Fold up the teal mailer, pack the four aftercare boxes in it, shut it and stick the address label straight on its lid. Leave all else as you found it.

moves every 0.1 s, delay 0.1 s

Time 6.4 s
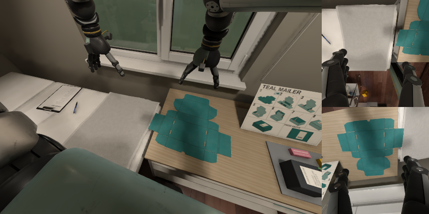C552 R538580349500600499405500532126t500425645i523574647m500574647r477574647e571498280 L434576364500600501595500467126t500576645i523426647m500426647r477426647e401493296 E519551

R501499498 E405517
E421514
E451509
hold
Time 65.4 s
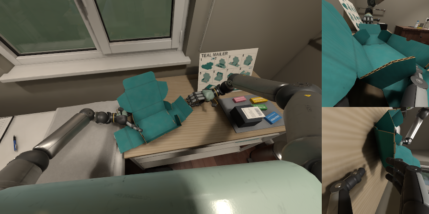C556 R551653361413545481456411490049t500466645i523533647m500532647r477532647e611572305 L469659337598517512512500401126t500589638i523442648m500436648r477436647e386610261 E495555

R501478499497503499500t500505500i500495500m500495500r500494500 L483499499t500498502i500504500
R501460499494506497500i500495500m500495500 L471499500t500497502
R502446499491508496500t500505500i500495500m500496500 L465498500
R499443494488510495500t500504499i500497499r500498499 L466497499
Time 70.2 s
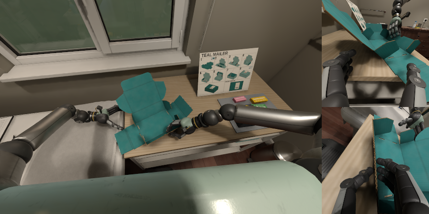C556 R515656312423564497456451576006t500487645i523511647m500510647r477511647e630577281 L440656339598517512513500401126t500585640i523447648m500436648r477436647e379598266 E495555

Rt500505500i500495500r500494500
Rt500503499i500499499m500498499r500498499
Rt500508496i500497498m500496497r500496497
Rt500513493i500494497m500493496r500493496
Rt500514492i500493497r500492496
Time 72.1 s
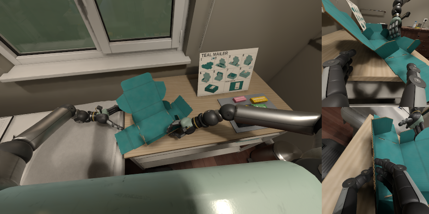C556 R515656312423564497456451576000t500491644i523506646m500507647r477508647e630577281 L440657339598517512513500401126t500585640i523447648m500436648r477436647e379598266 E495555

R498499501500509500500
R498499501500512500500
R498499502500512500500
R498500502500512500500
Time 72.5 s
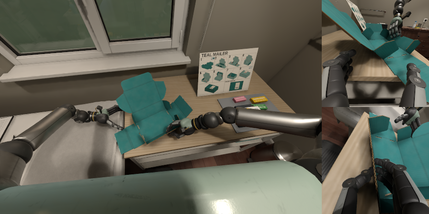C556 R514656313423564505465451580000t500491644i523505646m500507646r477508647e631577279 L440656339598517512513500401126t500585640i523447648m500436648r477436647e379598266 E495555

R498500503500512499500
R498500502500512499500i500495498m500491496r500489495
R498501503501511500500
R499501501501507500500
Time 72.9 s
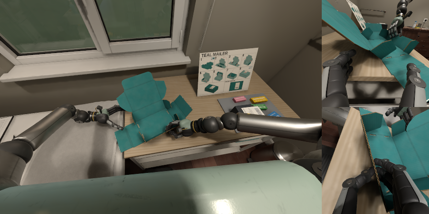C556 R513656314425564518479452585000t500492644i523504646m500507647r477510648e632579277 L440656339598517512513500401126t500585640i523447648m500436648r477436647e379598266 E495555

Rt500512494i500496499r500487494
hold
hold
R500500499 L503500510500495501500
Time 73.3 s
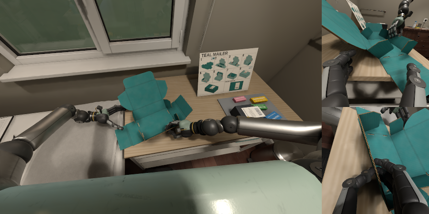C556 R513656315426563523484451586000t500492644i523505646m500507647r477510648e632579276 L440657339598517512513500401126t500585640i523447648m500436648r477436647e379598266 E495555

R500499499 L506501521500490501500
L507501525499487502500
L507501525499487502500
L510501523500487501500
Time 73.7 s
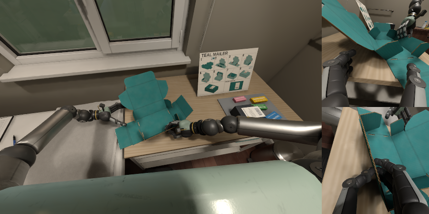C556 R513655315426564523484451586000t500492644i523505646m500507647r477510648e632579276 L442657346595519524524500403126t500585640i523447648m500436648r477436647e380603262 E495555

L514500522500488501500
R501499500 L515500521500495501500
L516499522501501500500
L517499524501506500500
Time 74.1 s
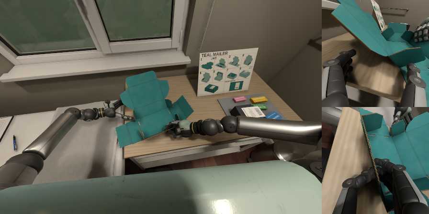C556 R513655315426564523484451586000t500492644i523505646m500507647r477509647e632579276 L447658357591521537538499407126t500585640i523447648m500436648r477436647e384609260 E495555

L517500522500508500500
L518499522500508500500t500499501
R500499498 L519499521500508500500t500498501
L516498519500507501500t500496502
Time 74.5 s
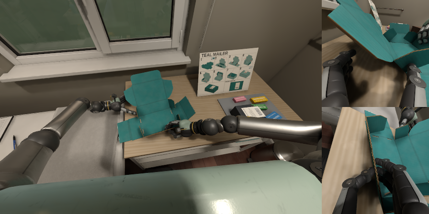C556 R513655315426564523484451586000t500492644i523506647m500507647r477507647e632579275 L454658366594520527528500404126t500586640i523447648m500436648r477436647e394603280 E495555

Rt500512495i500492496 L512498515500506501500t500496502
L506499507500504501500t500497502
Rr500492497 L502498501t500497502
L500499498
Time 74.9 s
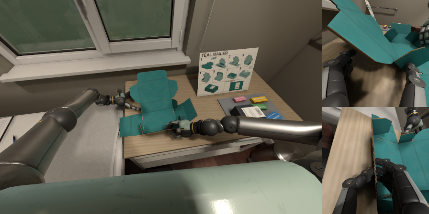C556 R513655315426564523484451586000t500491644i523507647m500506646r477506646e632579275 L459658373596520518519500402126t500583641i523447648m500436648r477436647e407594296 E495555

Lt500497501
Lt500498501
hold
Lt500498501
L500498497t500497502
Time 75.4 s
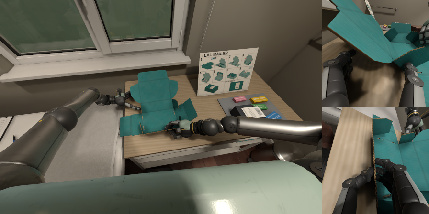C556 R513655315427564523484451586000t500491644i523507647m500506646r477506646e632579275 L459658373596521518519500402126t500580643i523447648m500436648r477436647e408594296 E495555

Lt500496502
L500499498t500496502
Lt500496502
Lt500496502
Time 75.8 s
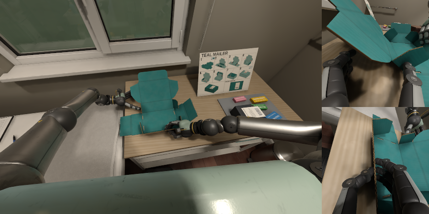C556 R513655315427564523484451586000t500491644i523507647m500506646r477506646e632579275 L459658373596521518519500402124t500578644i523447648m500436648r477436647e407594296 E495555

Rt500507497i500496498m500496498r500496498 L495499496500501500500t500497500i500485499m500492498r500492499
Rt500501500i500499500m500499500r500500501 L486499491500504499500t500501499i500478498m500488497r500490499
Rt500499500i500501500m500501500r500501500 L482499484500506499500t500507496i500477495m500486495r500486496
L489499477500506499500t500511494i500483493m500487494r500488494
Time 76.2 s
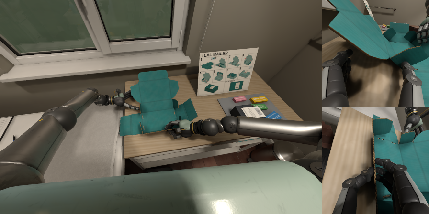C556 R513655315427564523484451586000t500490645i523508647m500507647r477506646e632579275 L457658371597520516516500401126t500574645i523434648m500429647r477429647e407593296 E495555

Rt500499499i500501499m500501499r500501499 L497499474500506499500t500513492i500486492m500488493r500488493
Ri500501500m500501500r500501500 L503499472500506499500t500514491i500487492m500488492r500488492
R500494495t500495500i500505500m500505500r500506500 L506500472501506499500t500513491i500487492m500488492r500487492
R501484487499501500500t500490500i500509500m500509500r500510500 L507500472500507499500t500512490i500487492m500487492r500487492
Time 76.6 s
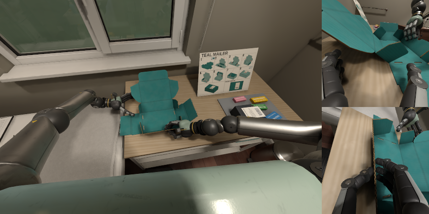C556 R513655315426564523484451586002t500488644i523509647m500508646r477508646e632579275 L455658361598519507507500400126t500587638i523415640m500415640r477415640e401593293 E495555

R500475483500497497500t500488500i500511499m500512500r500512500 L508499472500507499500t500512489i500487491m500487491r500487491
R498473486502491493500t500492500m500509500 L508499472500506499500r500491494
R495477496504483489500i500505500e491487525 L505500478500504499500
R492485508507476485500e479490542
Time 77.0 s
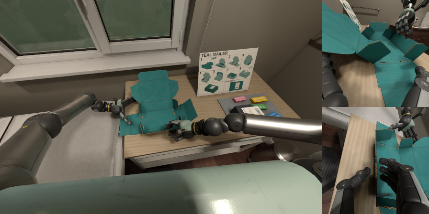C556 R513646309428567519477451584023t500479644i523519646m500519646r477519646e634575275 L458658350598518498498500400126t500599628i523400630m500400630r477401631e395594289 E495555

R490490515508472483500e469491552 L501500498500501500500
R490491517508471482500
R491491515509472481500
R491490514509472481500
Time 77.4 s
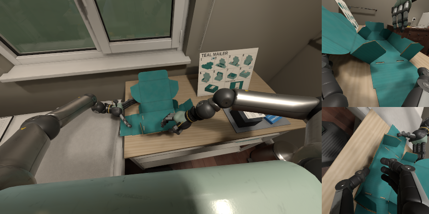C556 R509642314445583501432454558026t500477645i523521647m500521646r477521646e618569299 L458659347598517496496500400126t500602625i523400630m500400630r477398629e395594287 E495555

R489496516509471481500
R486507519509471482500
R484520522509472482500
R482532524508473482500e431489531
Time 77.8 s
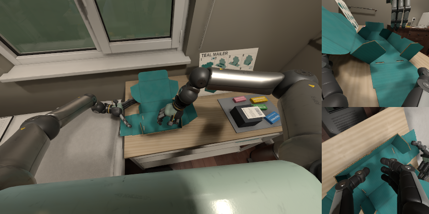C556 R506642321467594495407469521026t500477645i523521647m500521646r477521646e601564314 L458659347598517496496500400126t500602625i523400630m500400630r477398629e395594288 E495555

R484538522507477485500e436488523
R489537517506484490500e451497513
R495530508504491495500e474509504
R499524502
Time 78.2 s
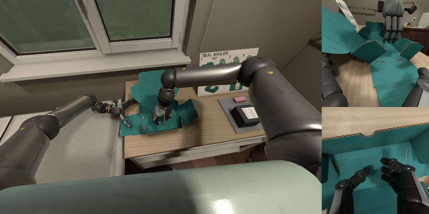C556 R500657331490599497401489487026t500477645i523521647m500521646r477521646e576561323 L459659347598517496496500400126t500602625i523400630m500400630r477398629e395594287 E495555

R501516499 L502498498
hold
Rt500498502
hold
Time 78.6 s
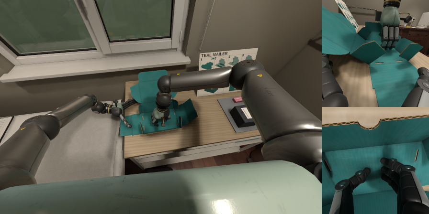C556 R499663332492600499402492483024t500479643i523521647m500521646r477521646e572564324 L458659347598517496496500400126t500602625i523400630m500400630r477398629e395594288 E495555

Rt500497503
R500506499500500501500
hold
Rt500496503 L501499501
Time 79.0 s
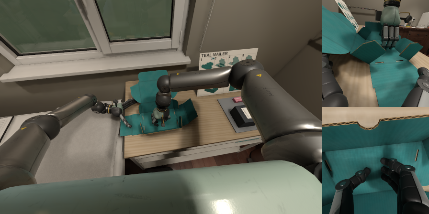C556 R499663332493600499402493483024t500479644i523521647m500521646r477521646e571564324 L458659347598517496496500400126t500602625i523400630m500400630r477398629e395594288 E495555

hold
Rt500495503 L501499500
hold
Rt500494503
Lt500492508i500500501m500504504r500503503
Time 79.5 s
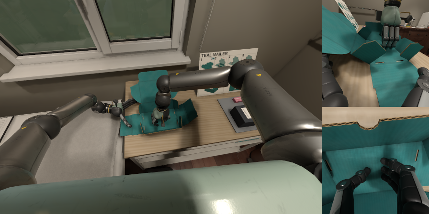C556 R499663332493600499402493483024t500479644i523521647m500521646r477521646e571564324 L458659348598517496496500400126t500602625i523400630m500400630r477398629e395594289 E495555

Rt500494503 Lm500508507
Rt500494503 Li500499500m500509507
Rt500493503 Li500498498m500511507
Lm500511507
